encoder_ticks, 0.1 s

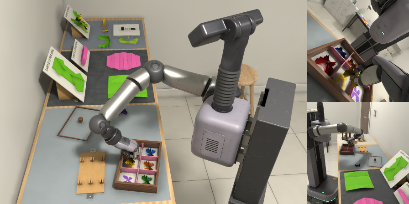R joints 104 -5 66 78 -36 -94 -127, 332 106 62, -7 -3 -100, -95 -31 7, 1, tips 13 29 105, 13 49 105, 6 37 60, -8 34 54. Torso joints 673. Base. Camera -53 826 982, 30 -72 -62, -91 -41 3
3236,1992,2805,2939,1640,978,607,1,13,29,105,13,49,105,6,37,60,-8,34,54,673,0,0,2048

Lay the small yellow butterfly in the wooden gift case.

3206,1993,2782,2934,1622,1006,590,0,13,30,104,13,48,105,6,37,60,-8,34,54,673,0,0,2048
